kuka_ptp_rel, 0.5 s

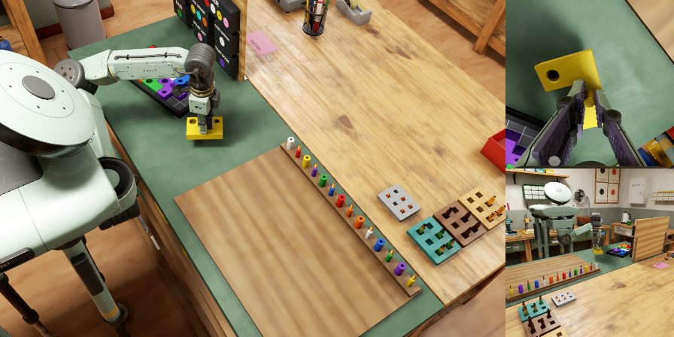R joints -86 107 62 120 -120 -104 3, 559 126 992, 0 -1 -100, -71 -70 0, 12. Torso joints 593. Base. Camera 130 -726 2079, 35 48 -81, 84 -54 4

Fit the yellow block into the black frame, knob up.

PTP_REL {A1 -5.05, A2 0.43, A3 7.59, A4 -16.53, A5 6.90, A6 -0.40, A7 -6.77}
GRIP(8.1)
